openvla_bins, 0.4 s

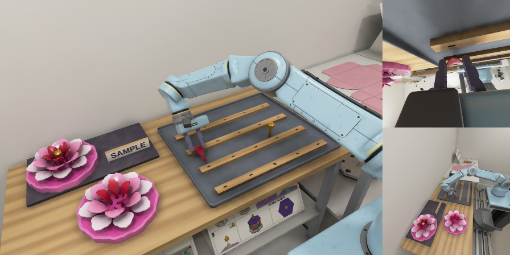R 4 64 880, 32 95 5, 89 -32 32, 29. Base. Camera 615, -8 -81 -59

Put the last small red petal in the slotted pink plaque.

127 114 118 128 128 128 66 128 128 128
